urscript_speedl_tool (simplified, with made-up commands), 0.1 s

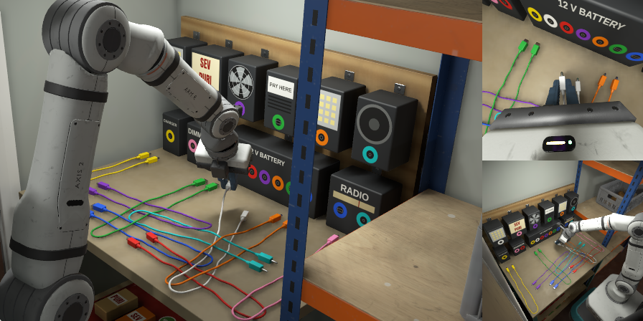R -4 588 1231, 13 87 48, 97 0 -26, 11. Camera 667, 2 40 92, 100 -4 0

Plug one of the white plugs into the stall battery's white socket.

speedl(in_tool([0.176, -0.088, 0.000, -0.40, -0.01, 0.69]), a=5)
rq_move(255)
